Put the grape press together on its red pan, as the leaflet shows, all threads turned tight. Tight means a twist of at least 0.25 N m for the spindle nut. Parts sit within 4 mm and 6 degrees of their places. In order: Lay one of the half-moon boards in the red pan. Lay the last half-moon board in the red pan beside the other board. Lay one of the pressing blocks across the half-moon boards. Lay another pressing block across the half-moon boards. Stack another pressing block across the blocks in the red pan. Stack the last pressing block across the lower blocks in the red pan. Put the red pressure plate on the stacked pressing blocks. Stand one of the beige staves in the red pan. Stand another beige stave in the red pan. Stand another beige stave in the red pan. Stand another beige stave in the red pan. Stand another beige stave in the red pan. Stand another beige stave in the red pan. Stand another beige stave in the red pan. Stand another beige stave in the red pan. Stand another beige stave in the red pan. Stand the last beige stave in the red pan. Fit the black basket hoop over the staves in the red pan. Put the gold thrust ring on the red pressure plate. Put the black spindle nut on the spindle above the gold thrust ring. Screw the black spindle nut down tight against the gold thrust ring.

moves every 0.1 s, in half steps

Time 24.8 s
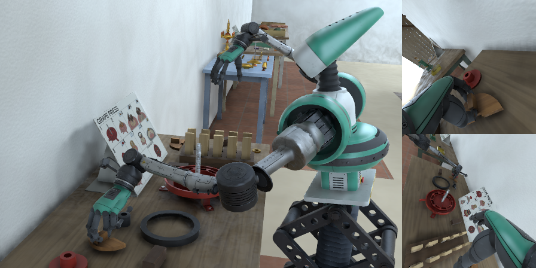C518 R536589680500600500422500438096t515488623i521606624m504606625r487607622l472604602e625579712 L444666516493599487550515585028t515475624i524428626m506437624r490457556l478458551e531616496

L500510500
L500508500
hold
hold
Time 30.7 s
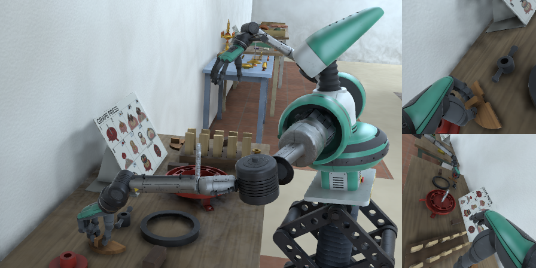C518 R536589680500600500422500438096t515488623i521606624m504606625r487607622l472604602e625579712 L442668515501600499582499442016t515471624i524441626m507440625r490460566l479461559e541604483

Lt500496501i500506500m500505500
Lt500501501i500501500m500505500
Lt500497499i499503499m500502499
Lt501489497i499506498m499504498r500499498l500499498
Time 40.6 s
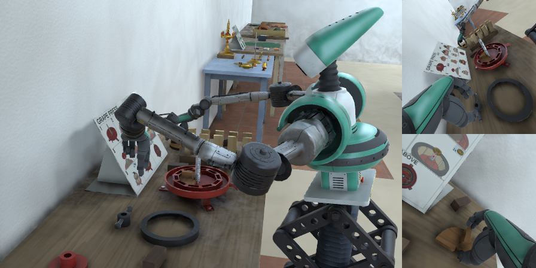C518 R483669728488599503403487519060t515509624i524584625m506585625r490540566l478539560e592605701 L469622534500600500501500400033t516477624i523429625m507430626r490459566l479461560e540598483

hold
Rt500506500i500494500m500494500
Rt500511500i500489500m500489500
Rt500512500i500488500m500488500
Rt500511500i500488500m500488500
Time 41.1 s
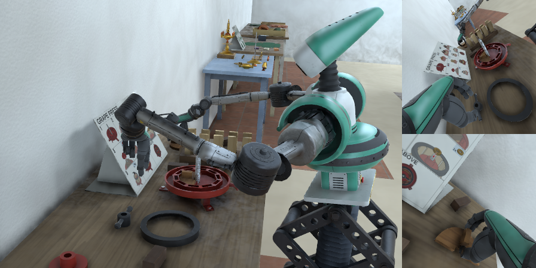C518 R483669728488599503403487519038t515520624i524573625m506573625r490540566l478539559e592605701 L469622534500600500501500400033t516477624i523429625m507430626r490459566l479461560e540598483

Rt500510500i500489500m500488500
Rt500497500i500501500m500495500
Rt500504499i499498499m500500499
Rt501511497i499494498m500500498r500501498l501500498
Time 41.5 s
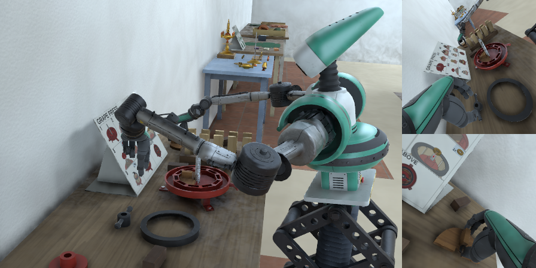C518 R483669728488599503403487519033t515521625i524571626m506567625r490540566l478539559e592605701 L469622534500600500501500400033t516477624i523429625m507430626r490459566l479461560e540598483

Rt501518496i499491498m500495497r500500497
Ri499490498r500500497l501500497
Rt502513497r500500497
Rt503506499i499491498m500501501r500500497l501500497
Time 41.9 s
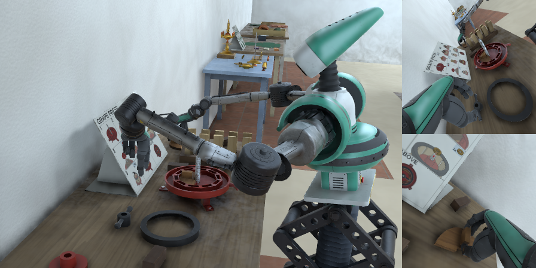C518 R483669728488599503403487519027t514524624i524572626m506562623r490540563l479539557e592605701 L469622534500600500501500400033t516477624i523429625m507430626r490459566l479461560e540598483

Rt503504500r500500497
Rr500500497l500500498
Rt502506499i498492499r500501497l500500498
R502498499498498501500i498493499l500501498
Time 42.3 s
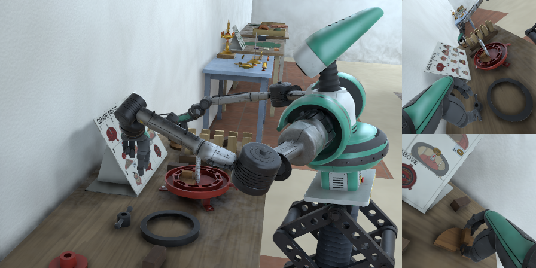C518 R483668727488599503403487519030t515522624i524570626m506564624r490540559l479539553e592605701 L469622534500600500501500400033t516477624i523429625m507430626r490459566l479461560e540598483

hold
hold
Rt502508499r499501499l500501499
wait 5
R500498500
hold
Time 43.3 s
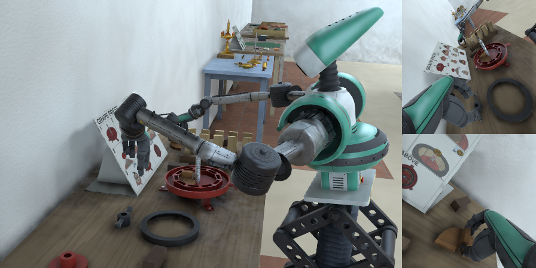C518 R483668727487599502403487519030t515522625i524571626m506564624r490542557l478541552e592605701 L469622534500600500501500400033t516477624i523429625m507430626r490459566l479461560e540598483

hold
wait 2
R500498500500498500500
hold
hold
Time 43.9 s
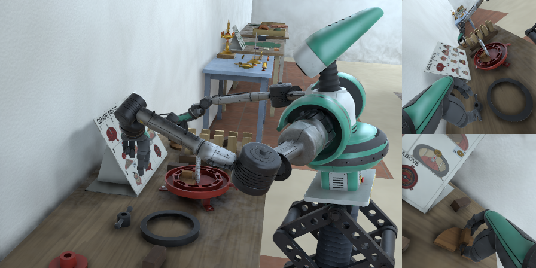C518 R483668727487599502402487518030t515522625i524571626m506564624r490542557l478541552e592606701 L469622534500600500501500400033t516477624i523429625m507430626r490459566l479461560e540598483

hold
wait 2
R506484500502498499500
R513470500502494499500
R530470500500480500500
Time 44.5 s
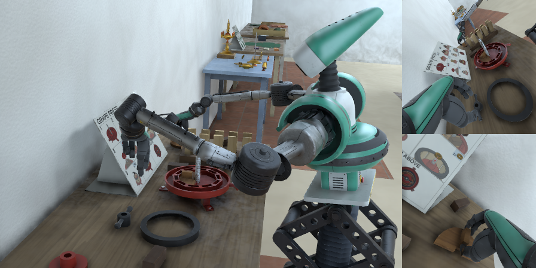C518 R484665728487599503402487516030t515522625i524571626m506564624r490542557l478541552e594604702 L469622534501600500501500400033t516477624i523429625m507430626r490459566l479461560e540598483

R547482500500464500500
R562494501500450500500t501508498r500501499e544510520
R570498500498442501500t501510498i500492498m500499500e540512517
R570502500498442501500t501512497i499491498r500501499l500501499
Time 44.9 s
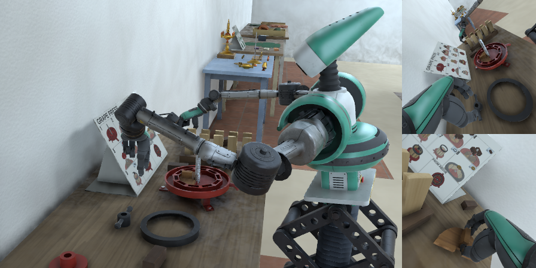C518 R496663727487599498402487483030t515522624i524570626m506564624r490542556l478541552e603605707 L469622534500600500501500400033t516477624i523429625m507430626r490459566l479461560e540598483

R561508499498446501500t502513497i499490498m500498499
R548512498499458498500t502515497i498489498m500497499
R535518498499470498500t503516496i499488497
R519518500499484498500
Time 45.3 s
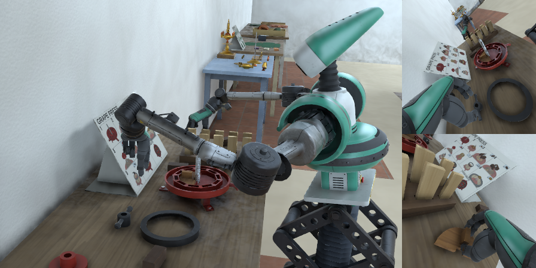C518 R506665727489599495411487456027t514524624i524571626m506561623r490543556l478542551e605609707 L469622534500600500501500400033t516477624i523429625m507430626r490459566l479461560e540598483

R506514500t503513497i498487497m500499500
R502510499t503508499i498489498m500501501
R502508499t503506499i498490498m501502501
hold
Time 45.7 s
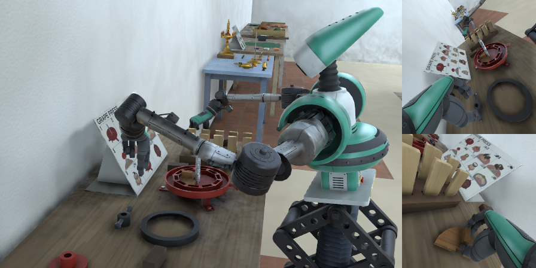C518 R507668727489599494413488452028t515523624i524571626m506561624r490543556l478542551e605610707 L469622534500600500501500400033t516477624i523429625m507430626r490459566l479461560e540598483

hold
R500500500t501509498
Rt501511498i499490498m500499500
Rt501509499i499492499
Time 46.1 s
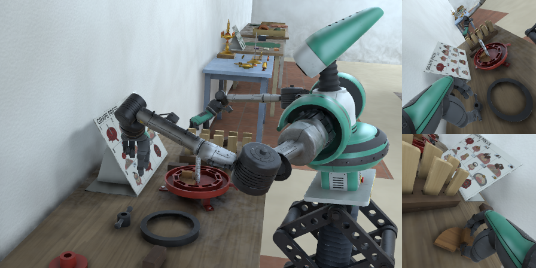C518 R507668727490599493413488452028t515523624i524571626m506562624r490543556l478542551e604610706 L469622534500600500501500400033t516477624i523429625m507430626r490459566l479461560e540598483

R500500500500498500500t501503500i499497500m500499500
Rt501499500i500501500m500501500
Rt501498500i500501500m500502500 L500500500
Rt500498500i500502500m500503500
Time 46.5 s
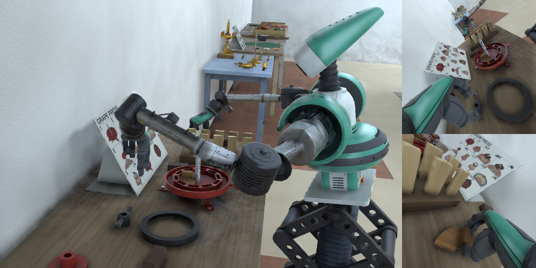C518 R507668727490599493414488451031t515521625i525572626m506562624r490543556l478542551e604610706 L469622534500600500501500400033t516477624i523429625m507430626r490459566l479461560e540598483

Rt500498500i500502500m500504500
Rt500495499i500505499m500508500r500499501l500499501
Rt500491500i499508499m500514501r500497503l500500503
R502494499t500494500i499506499m500513501r500498506l500499504
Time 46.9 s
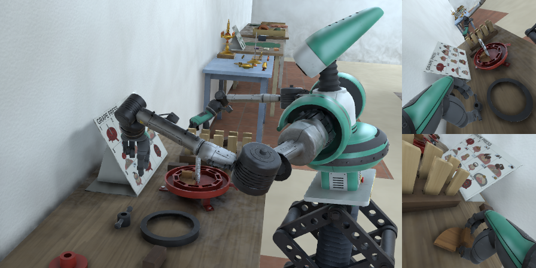C518 R507669727490599493414488451043t515516624i524577626m506571624r490541557l478542552e604610706 L469622534500600500501500400033t516477624i523429625m507430626r490459566l479461560e540598483

R502470499500504500500l501498506
R500446500503510501500r500500503
R500444500507522502500r500500502l500500502
R501456496511536500500r500500502l500500502e552464521
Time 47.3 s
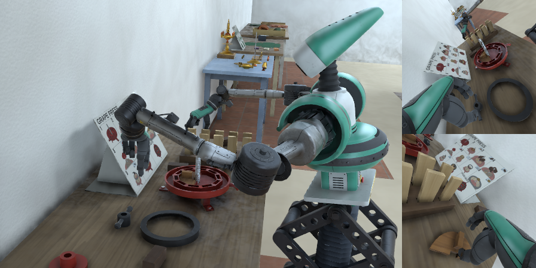C518 R507660727489599497410488458052t515513624i524580625m506579625r490540563l478540558e609606709 L469622534501600500501500400033t516477624i523429625m507430626r490459566l479461560e539598483

R500470494515548499500t500501500r500500502
R500478494516556498500r500500502
R499488492518560498500r500500502
R497494492518562496500l501499501e505490502
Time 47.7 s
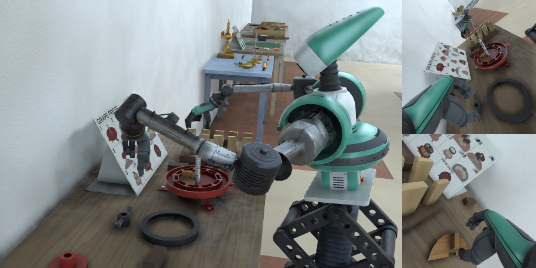C518 R507656726492599513400493495051t515513624i524580625m506580625r490540565l478540559e617599712 L469622534501600500501500400033t516477624i523429625m507430626r490459566l479461560e540598483

R495498493519564493500
R494502496517568489500
R493500498519570487500
R493504498518572485500
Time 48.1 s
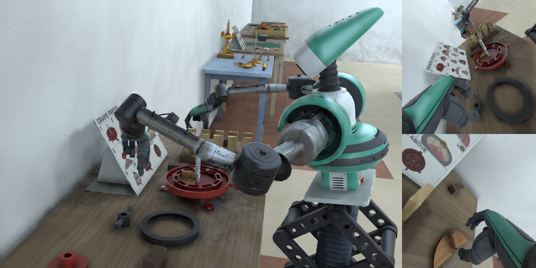C518 R507656726508596526409497541051t515514624i524580625m506580625r490540566l479539560e610599710 L469622534500600500501500400033t516477624i523429625m507430626r490459566l479461560e539598483

R494506500515568484500
R496508501511560483500
R498510501507550485500
R499514498506540487500
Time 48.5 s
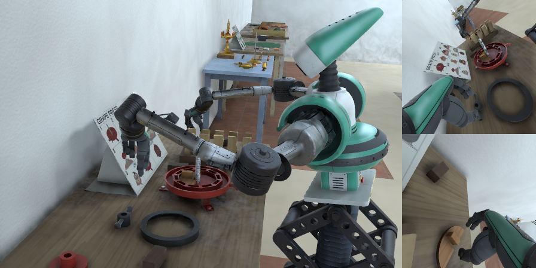C518 R507656726530592527434499576051t515514624i524580625m506580625r490540566l479539560e593600703 L469622534500600500501500400033t516477624i523429625m507430626r490459566l479461560e539598483

R501512497503526490500e458500473
hold
R500500500
R500500500
